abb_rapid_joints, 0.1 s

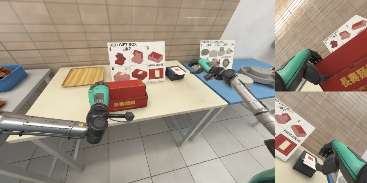R joints 33 56 -6 72 100 -25 -46, 676 -507 153, 70 9 -71, 70 8 71, 30, tips 15 24 124, 21 69 125, 4 69 125, -12 70 122, -27 72 109. L joints 103 33 -119 125 -7 -93 113, 536 46 136, 74 2 -67, -67 0 -74, 48, tips 15 -17 125, 21 -80 126, 4 -80 126, -12 -80 122, -28 -80 109. Torso joints 211. Base. Head -12 32. Camera 159 -19 468, 73 -18 -66, -21 -98 3
T_ROB_R: MoveAbsJ [33.4,55.5,-6.0,72.5,100.2,-24.7,-46.4], vmax, fine, tool0;
T_ROB_R: g_MoveTo 29.7;
T_ROB_R: Set_thumb [15.0,24.5,124.0];
T_ROB_R: Set_index [20.8,69.0,125.2];
T_ROB_R: Set_middle [4.1,69.3,125.3];
T_ROB_R: Set_ring [-12.3,69.8,121.6];
T_ROB_R: Set_little [-27.5,72.0,109.4];
T_ROB_L: MoveAbsJ [102.6,32.8,-118.5,125.2,-6.9,-92.8,112.8], vmax, fine, tool0;
T_ROB_L: g_MoveTo 48.2;
T_ROB_L: Set_thumb [15.0,-16.6,124.6];
T_ROB_L: Set_index [20.9,-79.9,125.9];
T_ROB_L: Set_middle [3.8,-79.7,125.6];
T_ROB_L: Set_ring [-12.2,-79.5,121.7];
T_ROB_L: Set_little [-27.5,-80.1,109.3];
Set_torso [211.2];
Set_base [0.0,0.0,0.0];
Set_head [-12.0,31.9];

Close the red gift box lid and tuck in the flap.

T_ROB_R: MoveAbsJ [33.5,55.4,-6.1,72.3,100.2,-24.7,-46.6], vmax, fine, tool0;
T_ROB_R: g_MoveTo 29.5;
T_ROB_R: Set_thumb [15.0,24.8,124.2];
T_ROB_R: Set_index [20.8,68.6,125.2];
T_ROB_R: Set_middle [4.1,69.1,125.3];
T_ROB_R: Set_ring [-12.3,69.7,121.7];
T_ROB_R: Set_little [-27.3,71.4,109.5];
T_ROB_L: MoveAbsJ [104.9,34.6,-115.1,126.3,5.5,-87.7,109.5], vmax, fine, tool0;
T_ROB_L: g_MoveTo 48.4;
T_ROB_L: Set_thumb [15.1,-15.5,124.6];
T_ROB_L: Set_index [20.8,-78.1,126.0];
T_ROB_L: Set_middle [3.8,-78.5,125.6];
T_ROB_L: Set_little [-27.4,-80.5,109.2];
Set_base [0.2,0.0,0.0];
